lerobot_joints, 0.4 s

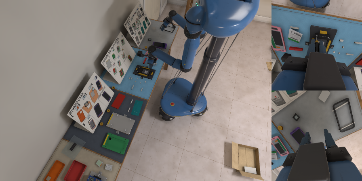R joints 20 -15 122 0 -86 -1, 399 -331 144, 34 -13 -93, -33 -95 1, 50. L joints -11 -10 111 0 -101 -171, 368 158 93, 0 0 -100, 4 100 0, 16. Torso joints 791. Base. Camera 33 1256 1518, 22 -47 -85, -93 -37 -4
{"right_j1.pos": 19.8, "right_j2.pos": -14.7, "right_j3.pos": 121.7, "right_j4.pos": -0.2, "right_j5.pos": -85.7, "right_j6.pos": -0.9, "right_grip.pos": 53, "left_j1.pos": -11.2, "left_j2.pos": -9.8, "left_j3.pos": 110.8, "left_j4.pos": 0.1, "left_j5.pos": -100.9, "left_j6.pos": -171.0, "left_grip.pos": 17, "t1.pos": 791.2, "forward.pos": 0.0, "left.pos": 0.0, "turn_left.pos": 0.0}

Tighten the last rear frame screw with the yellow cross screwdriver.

{"right_j1.pos": 19.8, "right_j2.pos": -14.8, "right_j3.pos": 121.8, "right_j4.pos": -0.2, "right_j5.pos": -85.7, "right_j6.pos": -0.9, "right_grip.pos": 53, "left_j1.pos": -11.2, "left_j2.pos": -10.0, "left_j3.pos": 111.8, "left_j4.pos": 0.0, "left_j5.pos": -101.7, "left_j6.pos": -152.6, "left_grip.pos": 0, "t1.pos": 791.1, "forward.pos": 0.0, "left.pos": -0.2, "turn_left.pos": 0.0}
